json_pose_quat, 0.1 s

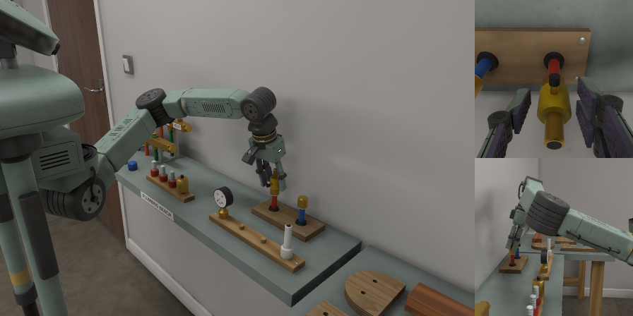R 685 -243 112, 31 -1 -95, 6 100 1, 48. Camera -35 -783 542, 67 64 -37, 69 -72 1
{"arm": {"position": [0.685, -0.243, 0.112], "rotation": [0.157, 0.030, 0.987, -0.002], "gripper": 0.048}}

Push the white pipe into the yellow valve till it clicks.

{"arm": {"position": [0.663, -0.243, 0.145]}}
